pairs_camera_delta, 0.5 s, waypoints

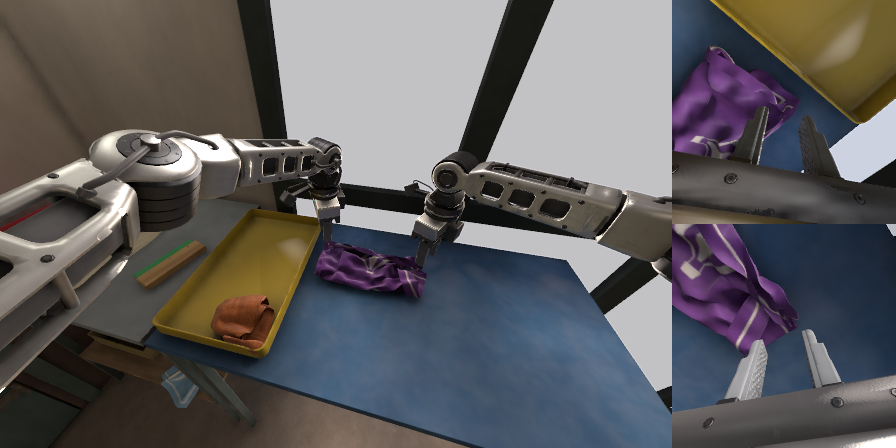R 208 71 544, 0 77 63, 73 -43 53, 37. L -26 18 609, 0 73 68, -24 -66 71, 33. Base. Head 0 39. Camera 476, 0 -78 -63

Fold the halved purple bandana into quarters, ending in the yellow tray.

R: position x=-8 y=+7 z=-19 rotation rx=-0.2 ry=+31.7 rz=+25.6 grip=+22 | L: position x=-6 y=+11 z=-23 rotation rx=-2.6 ry=-33.8 rz=-29.8 grip=+18 | base forward=+0 left=+0 turn_left=+0.0 | head pan=-0.1 tilt=+0.0
